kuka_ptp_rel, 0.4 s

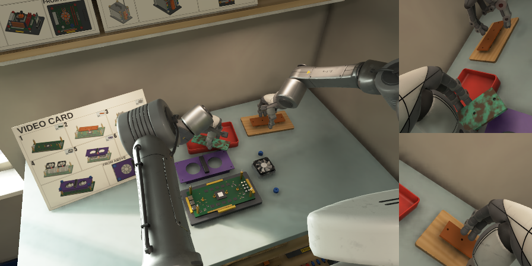R joints 91 48 -117 61 -89 30 -132, 801 -275 892, -1 0 -100, 100 -9 -1, 55, tips 13 15 134, 25 87 135, 7 86 135, -11 43 72. L joints 104 18 -144 69 20 3 125, 767 -40 887, 1 3 -100, -79 62 1, 38, tips 14 -23 134, 26 -77 136, 6 -77 135, -11 -47 60. Torso joints 731. Base. Camera 33 223 1734, 67 -19 -72, -31 -95 -3

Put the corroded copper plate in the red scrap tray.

R: PTP_REL {A1 -3.02, A2 -0.77, A3 2.82, A4 -6.17, A5 4.75, A6 0.54, A7 -7.66}
R: GRIP(55.5)
L: PTP_REL {A1 1.27, A2 -6.22, A3 -0.91, A4 -0.50, A5 48.42, A6 -8.18, A7 -34.99}
L: GRIP(23.3)
SET_torso({t1 -1.1})
